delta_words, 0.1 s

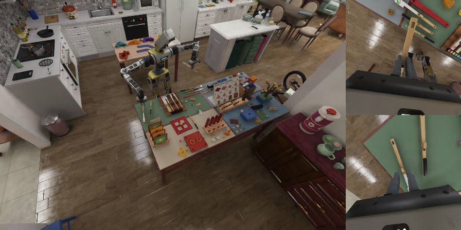R -319 1295 1114, 0 100 0, 100 0 10, 21. L 281 1124 1606, 0 100 0, -77 0 -63, 11. Base. Camera 1407, 2 80 60, 100 -3 0

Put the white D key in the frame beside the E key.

R left 10 down 28 near 2 ccw 5 L right 0 close 11 B500500500
